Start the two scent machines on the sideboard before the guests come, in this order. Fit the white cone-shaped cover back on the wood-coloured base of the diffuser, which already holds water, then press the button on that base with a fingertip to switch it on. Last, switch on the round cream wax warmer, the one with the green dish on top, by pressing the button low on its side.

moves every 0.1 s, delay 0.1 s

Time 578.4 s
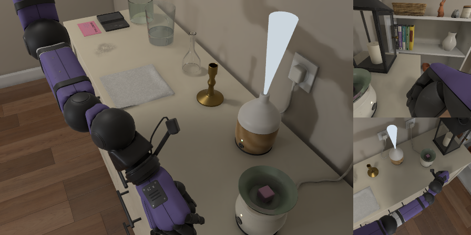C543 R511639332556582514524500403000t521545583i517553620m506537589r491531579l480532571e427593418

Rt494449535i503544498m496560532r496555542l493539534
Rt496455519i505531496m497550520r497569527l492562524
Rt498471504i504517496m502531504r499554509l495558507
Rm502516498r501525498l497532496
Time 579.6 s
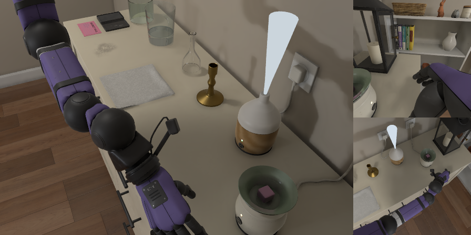C543 R511639332556582514524500403093t515490622i521604619m504605623r487606620l471602598e427593418

hold
hold
hold
hold
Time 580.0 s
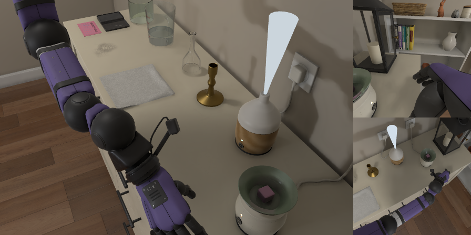C543 R511639332556582514524500403093t515490622i521604619m504605623r487606620l471602598e427593418

done
